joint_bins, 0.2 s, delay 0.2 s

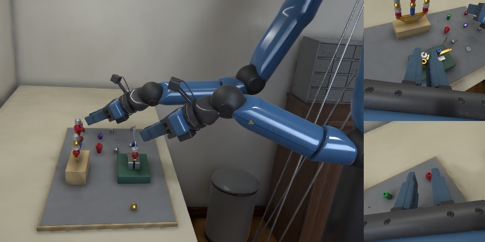R joints -11 19 67 -34 -32 -140, 729 -161 72, 86 -14 -50, -16 -99 0, 26. L joints -6 -12 121 16 -54 162, 526 117 157, 78 -31 -55, -37 -93 0, 14. Torso joints 689. Camera 474 943 514, -3 -93 -36, -100 0 9

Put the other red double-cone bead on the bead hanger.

129 129 125 127 129 129 72 128 128 128 128 128 128 0 128
